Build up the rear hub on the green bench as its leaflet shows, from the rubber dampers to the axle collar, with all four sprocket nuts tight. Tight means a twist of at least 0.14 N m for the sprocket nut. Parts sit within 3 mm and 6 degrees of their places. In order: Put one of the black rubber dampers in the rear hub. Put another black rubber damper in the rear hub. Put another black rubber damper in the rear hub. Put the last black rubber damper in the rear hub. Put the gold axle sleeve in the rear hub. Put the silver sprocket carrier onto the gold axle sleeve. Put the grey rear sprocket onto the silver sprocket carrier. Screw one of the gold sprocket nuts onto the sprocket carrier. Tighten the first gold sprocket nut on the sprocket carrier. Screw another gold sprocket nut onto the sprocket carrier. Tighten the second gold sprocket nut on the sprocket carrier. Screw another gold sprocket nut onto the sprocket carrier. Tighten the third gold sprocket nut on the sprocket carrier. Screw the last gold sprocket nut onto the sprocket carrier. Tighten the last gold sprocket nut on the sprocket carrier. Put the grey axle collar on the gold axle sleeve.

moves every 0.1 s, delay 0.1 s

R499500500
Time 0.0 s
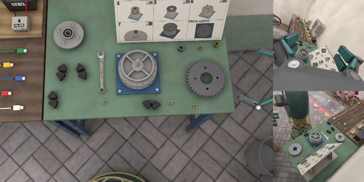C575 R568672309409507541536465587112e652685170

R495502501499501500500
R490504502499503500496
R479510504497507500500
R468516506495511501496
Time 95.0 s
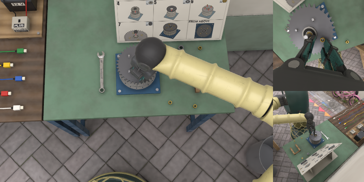C575 R502742331491599510573513433028e613683267

R519500513
R506500508499500499500
R499499503
hold
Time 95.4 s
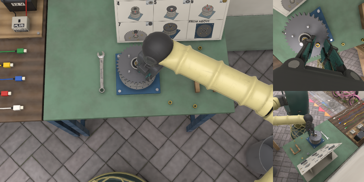C575 R508742335492599507573511433028e614684267

hold
hold
R499500500
hold
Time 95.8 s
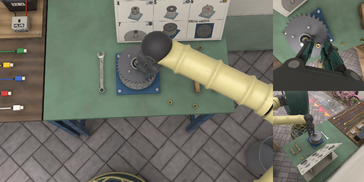C575 R508742335492599507573510433028e614684267

hold
R511500510501502502500
R519501519502503503500
R512501517502502502500
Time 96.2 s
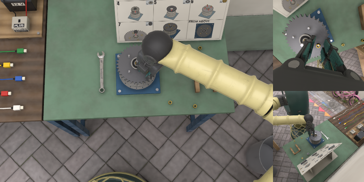C575 R509742337491599508572512432028e615684266

R496500509
R479499493e492498507
R472499478e492496506
R470500470e493494504
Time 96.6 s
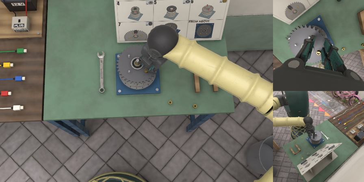C575 R508742338490599509571513431029e614685267

R478500475e497495501
R499500491e505501496
R517500508e510505493
R512501513e503505499
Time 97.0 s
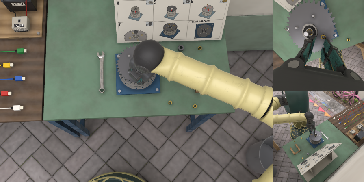C575 R504742332490599510571514431028e615684266

R494500509
R482499497
R481499486
R490499487
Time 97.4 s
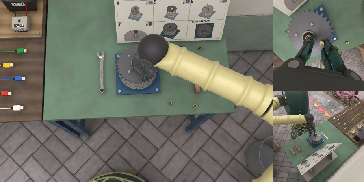C575 R503742333490599509571513431029e613684268

R502500493
R513500505
R516500515
R505500514
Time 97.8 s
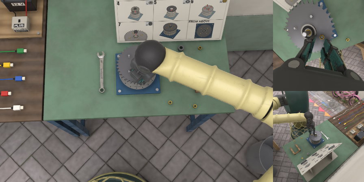C575 R505742332490599510571514431028e614683266

R493500507e494503507
R485500495e493501507
R481500486
R488500486
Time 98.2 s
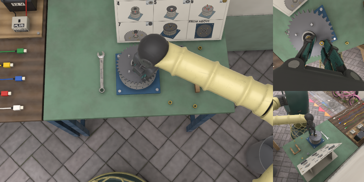C575 R503742333490599509571513431029e612683268

R501499492
R514499504
R517500515
R505501515
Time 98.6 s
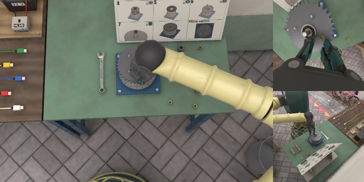C575 R504742331490599510571514431028e614683266

R492500507
R485499494
R481499485e494499505
R486499484e501501500
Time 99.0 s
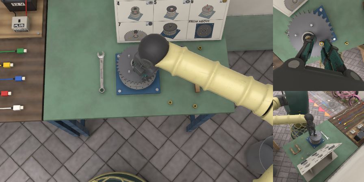C575 R504742334490599509571513431029e613683267

R500499491
R512500504
R516501515
R506500515
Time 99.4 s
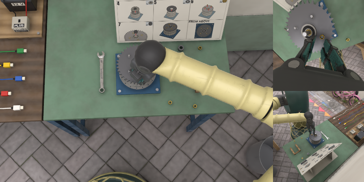C575 R503742331490599510571514431028e614684266

R493499507
R484499494
R481499485
R489500487
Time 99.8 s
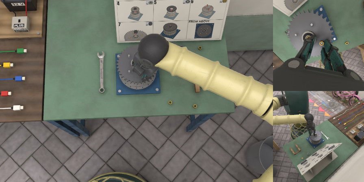C575 R504742334490599509571513431029e613683268

R502500492500499500500e507504495
R513499504499494499500
R518499515498488497500
R512500514497485496500
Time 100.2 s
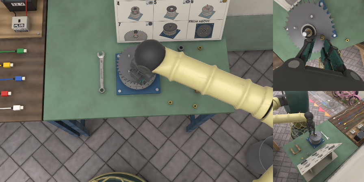C575 R504742331491599509574512434028e614684267

R504501507497486495500
R501500502499492496500
hold
hold
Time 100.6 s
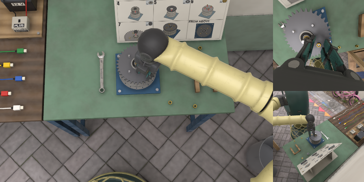C575 R507742335496600504585505448028e612684269

R499500500500500500500
hold
hold
hold
R500501499500508500490
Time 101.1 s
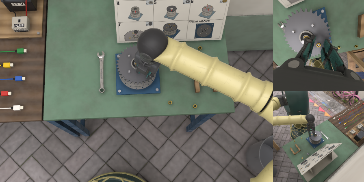C575 R507742335496600504585505448028e611684269

R500503499499514500472
R500503499499510500500
hold
hold
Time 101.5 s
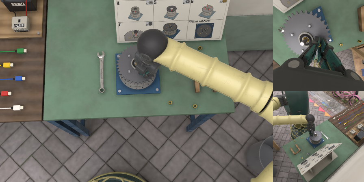C575 R507743335496600504577505437006e611683269

R500502500500500500500
hold
hold
R500501500499513500500e500499500
R500502500499527501500
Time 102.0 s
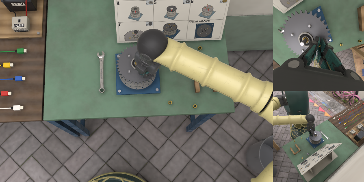C575 R507743335496600504572505431006e611682269

R500501500499531501500
R500501500499529501500e499494498
R500501500499518501500
hold
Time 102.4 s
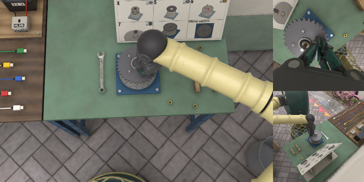C575 R507743335496600504543505410006e611680268

hold
R500501500500502500513
R500500500
R500499500
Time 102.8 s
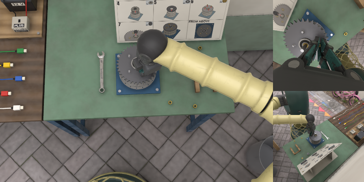C575 R507743335496600504541505409012e611680268

R499499500
R499499500
hold
hold
R500493500
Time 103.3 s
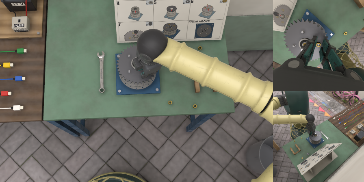C575 R507742335496600504540505409019e611679268

R500486500
R502479499500500499500
R505477497501500497504
R513487492503499493500
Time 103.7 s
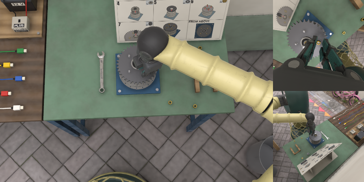C575 R508737335497600504540505409019e610676266

R522503486505499488509e506489488
R533516480507499483500e509489485
R540524477509498479505e509487483
R542526474510498477500e507487484
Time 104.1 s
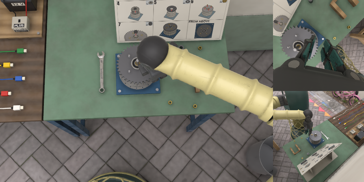C575 R520738328517598513543505410031e614669259

R542527474510498477505e506489486
R543527474510499477500e504491489
R542526475509499477504e502494494
R539523476508498479500
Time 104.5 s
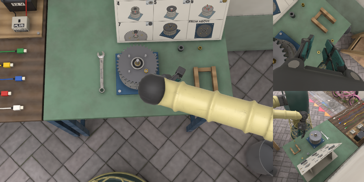C575 R536749318544585527547504412039e616666254

R533520479508499481500
R523514485506499486500
R514509491503499492500e493493501
R506505496501500496500e493491501
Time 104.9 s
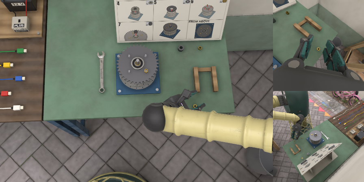C575 R551757309564567537549501413043e616665253

R501501498e495495502
hold
hold
R500500500
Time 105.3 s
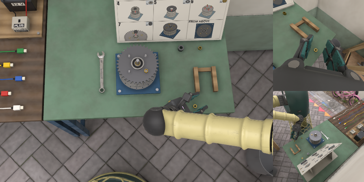C575 R552758308566564538550500413043e614663254

hold
hold
R502505501500500500492
R505510503500500500483
R506513504
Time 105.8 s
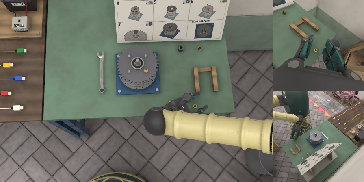C575 R553760308566565538549500413031e615663254

R504515503
R502514501
R500511500
R500506500
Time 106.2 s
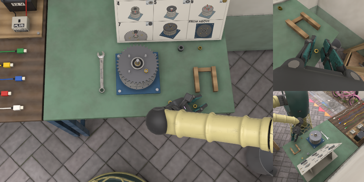C575 R555766309566564538549500413026e615667256

hold
hold
R499500499500500500474
hold
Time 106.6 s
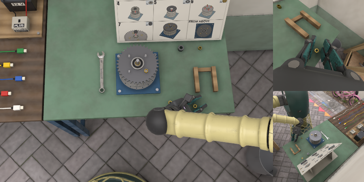C575 R555767309566564538549500413025e615668257

hold
hold
hold
hold
R500493500
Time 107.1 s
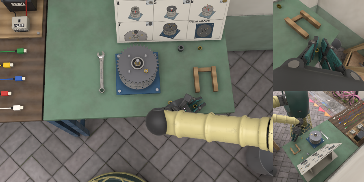C575 R555767309566564538549500413012e615668257

R500484500
R499470500
R498459501
R491455504500498499500
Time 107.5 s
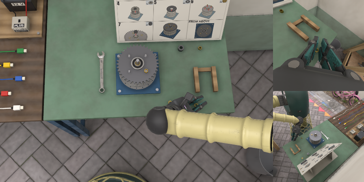C575 R555758309566565538550500413012e616661251

R483459509500496499500
R471468517500493500500e484484503
R460476523500489500500e478489514
R454482526500487500500
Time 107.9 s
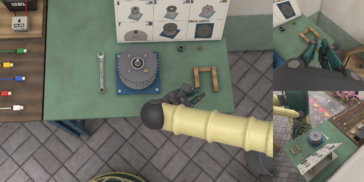C575 R547742313564565542555500416012e612654249

R450484527501487500500
R449484527501486500500
R449484528500486500500
R450484528500486500500e473497518
